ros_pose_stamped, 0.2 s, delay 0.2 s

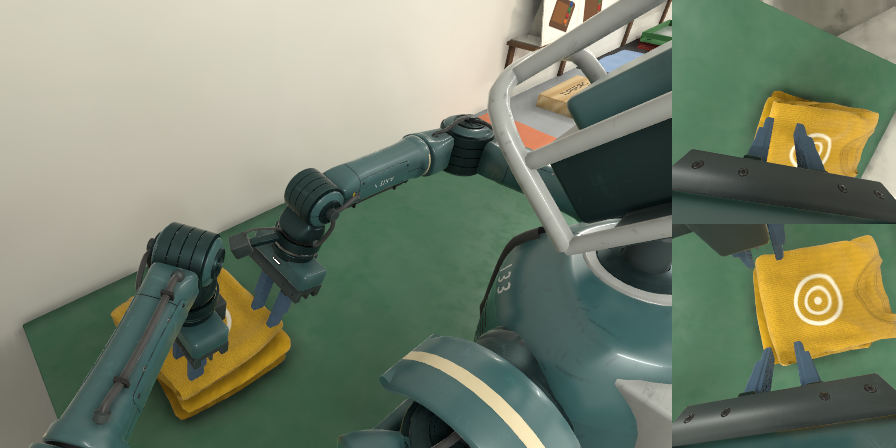R 403 196 110, 16 37 -92, 98 5 19, 29. L 397 328 112, 19 14 -97, 98 4 19, 29. Base. Camera -24 410 638, 61 -50 -62, -65 -76 -1
right_pose: {position: {x: 0.4032, y: 0.1961, z: 0.1101}, orientation: {x: -0.663, y: -0.720, z: -0.192, w: 0.068}}
right_gripper: {position: 0.0288}
left_pose: {position: {x: 0.3972, y: 0.3285, z: 0.1119}, orientation: {x: 0.684, y: 0.720, z: 0.115, w: 0.022}}
left_gripper: {position: 0.0292}
base: {forward: 0.0000, left: 0.0000, turn_left: 0.000}

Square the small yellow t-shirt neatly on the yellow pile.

right_pose: {position: {x: 0.3938, y: 0.1970, z: 0.0921}, orientation: {x: -0.662, y: -0.722, z: -0.191, w: 0.056}}
left_pose: {position: {x: 0.3872, y: 0.3286, z: 0.0918}, orientation: {x: 0.680, y: 0.723, z: 0.119, w: 0.028}}
